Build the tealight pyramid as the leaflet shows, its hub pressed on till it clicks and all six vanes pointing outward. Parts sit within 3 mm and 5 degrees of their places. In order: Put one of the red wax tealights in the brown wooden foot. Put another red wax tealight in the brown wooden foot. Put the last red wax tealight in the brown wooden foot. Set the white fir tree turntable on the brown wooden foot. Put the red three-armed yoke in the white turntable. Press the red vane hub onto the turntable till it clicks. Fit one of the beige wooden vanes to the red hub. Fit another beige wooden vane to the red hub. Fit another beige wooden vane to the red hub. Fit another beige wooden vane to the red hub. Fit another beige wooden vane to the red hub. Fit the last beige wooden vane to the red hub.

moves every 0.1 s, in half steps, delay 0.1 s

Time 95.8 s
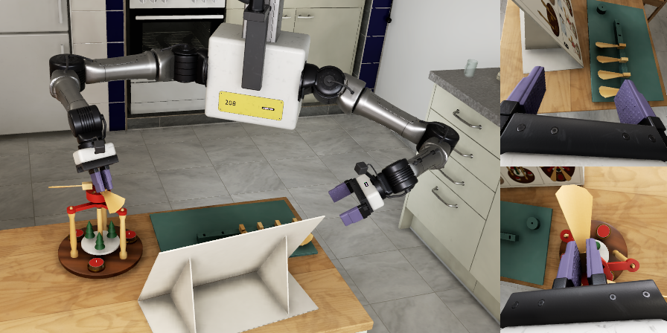C530 R424721583533582453418500443011e377683681 L574726591417555487482496598094e657708665

R488498494500540500500e500482502
R488500494500538502500
R488500496500538502500
R488500498500540500500
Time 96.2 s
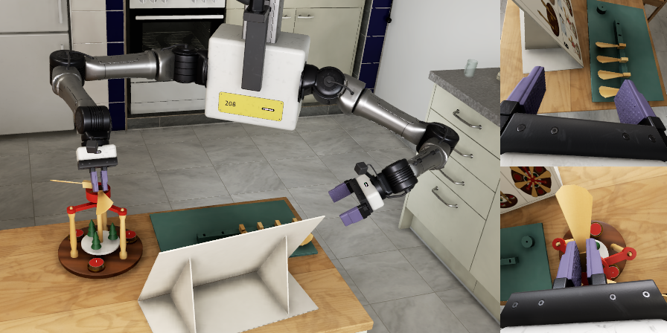C530 R421721582518582446405500469011e377681681 L574726591417555487482496598094e657708665

R486500498498540500500
R486500498500540500500
R488500498500538500500
R488500500500538500500
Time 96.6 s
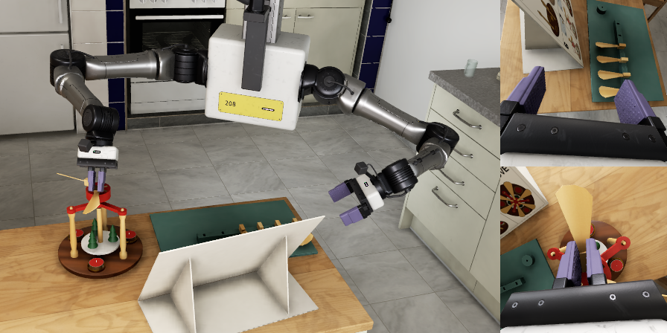C530 R418721582501582443400500497011e378680680 L574726591417555487482496598094e657708665

R486500502500540500500
R486500502500540500500
R488500504500538500500
R488500504500538500500
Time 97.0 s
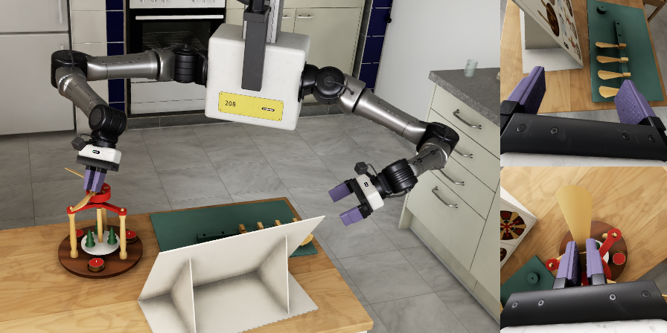C530 R415721582485582444403500526011e379679678 L574726591417555487482496598094e657708665

R488500506500540500500e510490484
R488500506500540500500
R488498506500538500500
R488500508500538500500
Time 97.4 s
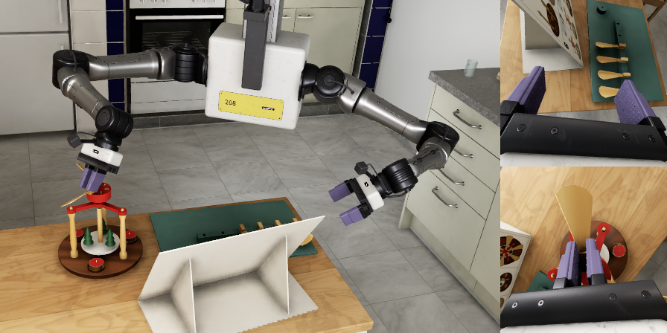C530 R413721583470582451415500552011e381678674 L574726591417555487482496598094e657708666

R490500508500540502500
R492500508500540502500
R492500510500538500500
R492500512500538500500
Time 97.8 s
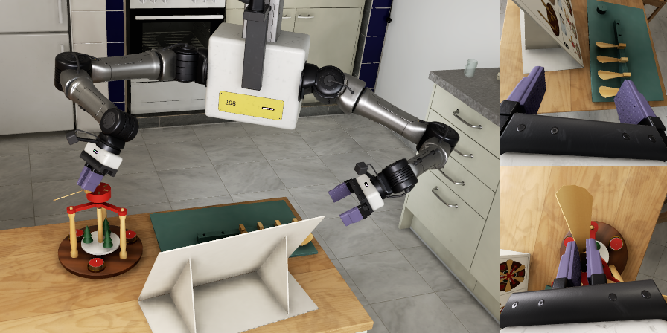C530 R411721585457582461433500574011e384678671 L574726591417555487482496598094e657708666

R492500512500540500500
R494500510500538500500
R496500508500532500500e512492486
R496500508502524500500
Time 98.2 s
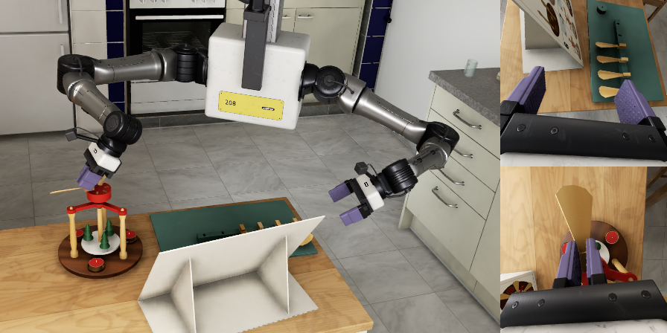C530 R409721587448582474456500590011e387678667 L574726591417555487482496598094e657708665

R498500504502512500500
R500502502500504500500
hold
hold
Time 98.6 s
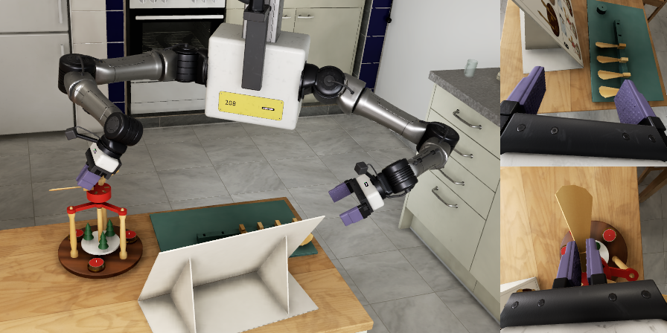C530 R409721588446582479463500593011e388677665 L574726591417555487482496598094e657708665

hold
hold
R500500500500500500510
R500500500500500500505
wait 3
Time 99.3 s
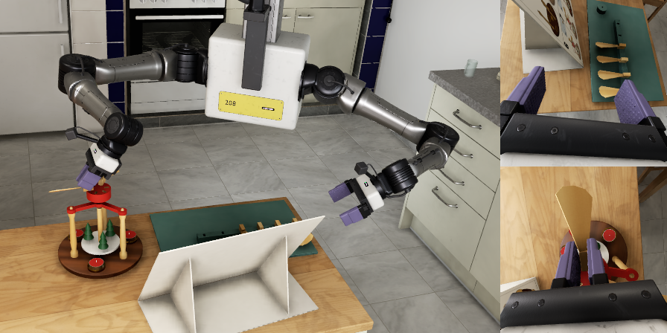C530 R409721588446582479463500593016e388677665 L574726591417555487482496598094e657708665

hold
R500484500
R500454500
R516442504500494500500
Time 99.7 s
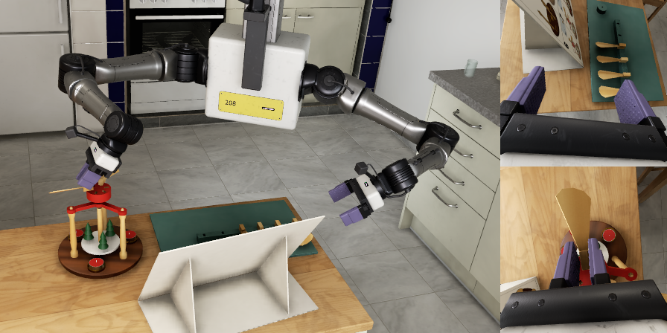C530 R409719588446582479463500593016e388677665 L574726591417555487482496598094e657708665

R544456513500480500500
R572486522502470498500
R585514526502464498500
R589532526502462500500
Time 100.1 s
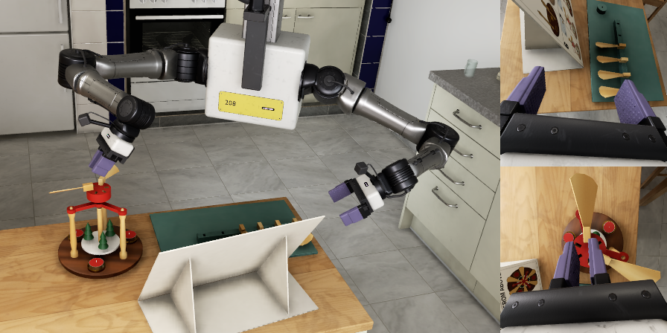C530 R419712591451582472449499586016e388673666 L574726591417555487482496598094e657708665

R591542528502462500500
R591544528502462498500e512512484
R591544528502462498500e516510480
R591542530502462498500
